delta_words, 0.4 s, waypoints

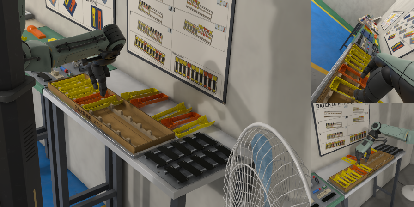R -178 794 1637, 8 99 6, -48 -2 88, 22, tips 20 27 148, 20 85 150, 8 51 84, -13 48 75. Base. Camera 870, 1 46 89, 100 -2 0

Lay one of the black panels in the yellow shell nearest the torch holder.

R right 4 near 6 cw 1 open 1t500500500m499501504r500500505 B500500500
